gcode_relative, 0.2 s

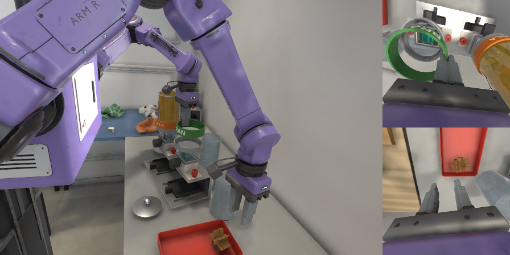R 489 -176 173, 1 0 -100, -27 96 0, 34. L 416 193 274, 0 1 -100, -28 96 1, 4. Base. Camera 253 -525 538, 24 90 -36, 97 -22 8

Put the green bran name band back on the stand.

T2 G91 G1 X-2.7 Y-3.5 Z-13.3 A0.0 B0.0 C0.0 S0.4
